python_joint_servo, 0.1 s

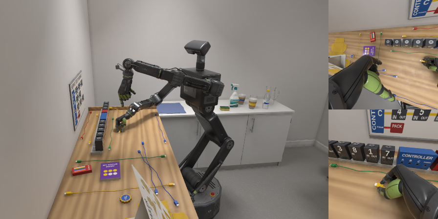R joints 30 29 -40 90 15 -50 79, 606 -147 14, 30 50 -82, 90 -43 7, 1, tips 18 34 125, 16 57 125, 7 44 66, -10 40 59, -21 40 53. L joints 107 1 -90 31 92 -100 53, 604 64 325, -44 -19 -87, -80 -35 49, 71, tips 15 12 123, 15 -105 124, 6 -44 75, -10 -40 67, -21 -39 60. Torso joints 439. Base. Camera 1060 1402 781, -44 -83 -35, -89 46 3
right.servo_j([0.530, 0.506, -0.693, 1.562, 0.267, -0.866, 1.373])
right.gripper.move(0.001)
right.move_thumb(0.018, 0.034, 0.125)
right.move_index(0.016, 0.057, 0.125)
right.move_middle(0.007, 0.044, 0.066)
right.move_ring(-0.010, 0.040, 0.059)
right.move_little(-0.021, 0.040, 0.053)
left.servo_j([1.869, 0.023, -1.577, 0.536, 1.611, -1.740, 0.917])
left.gripper.move(0.071)
left.move_thumb(0.015, 0.012, 0.123)
left.move_index(0.015, -0.105, 0.124)
left.move_middle(0.006, -0.044, 0.075)
left.move_ring(-0.010, -0.040, 0.067)
left.move_little(-0.021, -0.039, 0.060)
torso.move(0.439)
base.move(0.000, 0.000, 0.000)

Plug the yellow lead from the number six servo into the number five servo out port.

right.servo_j([0.528, 0.508, -0.690, 1.590, 0.238, -0.893, 1.379])
right.gripper.move(0.000)
right.move_thumb(0.018, 0.061, 0.113)
right.move_index(0.021, 0.032, 0.114)
right.move_middle(0.007, 0.044, 0.064)
right.move_ring(-0.010, 0.041, 0.057)
right.move_little(-0.021, 0.040, 0.052)
left.servo_j([1.869, 0.024, -1.576, 0.538, 1.611, -1.740, 0.918])
left.move_thumb(0.015, 0.012, 0.122)
left.move_index(0.015, -0.106, 0.123)
left.move_ring(-0.010, -0.040, 0.066)
